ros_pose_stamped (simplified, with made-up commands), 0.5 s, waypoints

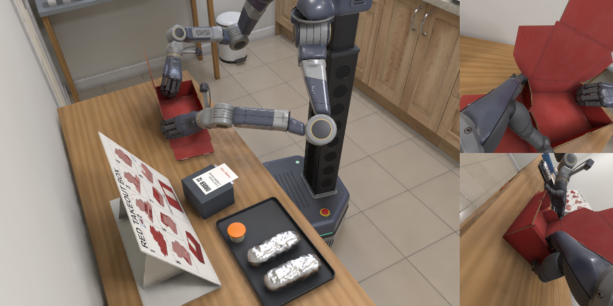R 526 -110 24, 41 11 -91, -3 99 11, 4, tips 14 41 120, 20 59 123, 5 60 123, -13 62 120, -28 64 109. L 501 107 55, -2 -84 -54, -99 -5 10, 96, tips 18 37 106, 21 -130 107, 4 -130 108, -13 -131 104, -31 -125 84. Base. Camera 558 1266 916, -13 -73 -67, -97 24 -6
right_pose: {position: {x: 0.5264, y: -0.1104, z: 0.0241}, orientation: {x: -0.006, y: 0.976, z: 0.057, w: 0.210}}
right_gripper: {position: 0.0037}
right_thumb: {thumb_x: 0.0140, thumb_y: 0.0409, thumb_z: 0.1203}
right_index: {index_x: 0.0201, index_y: 0.0587, index_z: 0.1227}
right_middle: {middle_x: 0.0046, middle_y: 0.0605, middle_z: 0.1227}
right_ring: {ring_x: -0.0126, ring_y: 0.0616, ring_z: 0.1203}
right_little: {little_x: -0.0281, little_y: 0.0643, little_z: 0.1093}
left_pose: {position: {x: 0.5008, y: 0.1071, z: 0.0547}, orientation: {x: 0.651, y: -0.588, z: 0.314, w: 0.363}}
left_gripper: {position: 0.0960}
left_thumb: {thumb_x: 0.0181, thumb_y: 0.0368, thumb_z: 0.1060}
left_index: {index_x: 0.0213, index_y: -0.1296, index_z: 0.1067}
left_middle: {middle_x: 0.0042, middle_y: -0.1304, middle_z: 0.1082}
left_ring: {ring_x: -0.0125, ring_y: -0.1306, ring_z: 0.1044}
left_little: {little_x: -0.0306, little_y: -0.1249, little_z: 0.0836}
base: {forward: 0.0000, left: 0.0000, turn_left: 0.000}

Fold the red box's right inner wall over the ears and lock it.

right_pose: {position: {x: 0.5235, y: -0.1091, z: 0.0243}, orientation: {x: -0.020, y: 0.971, z: 0.121, w: 0.207}}
right_gripper: {position: 0.0000}
right_thumb: {thumb_x: 0.0200, thumb_y: 0.0689, thumb_z: 0.1063}
right_index: {index_x: 0.0201, index_y: 0.0442, index_z: 0.1176}
right_middle: {middle_x: 0.0043, middle_y: 0.0520, middle_z: 0.1198}
right_ring: {ring_x: -0.0116, ring_y: 0.0542, ring_z: 0.1187}
right_little: {little_x: -0.0270, little_y: 0.0615, little_z: 0.1084}
left_pose: {position: {x: 0.5004, y: 0.1047, z: 0.0476}, orientation: {x: 0.642, y: -0.600, z: 0.326, w: 0.349}}
left_thumb: {thumb_x: -0.0001, thumb_y: 0.0300, thumb_z: 0.1097}
left_index: {index_x: 0.0226, index_y: -0.1276, index_z: 0.1088}
left_middle: {middle_x: 0.0038, middle_y: -0.1302, middle_z: 0.1086}
left_ring: {ring_x: -0.0126, ring_y: -0.1306, ring_z: 0.1044}
left_little: {little_x: -0.0304, little_y: -0.1246, little_z: 0.0836}
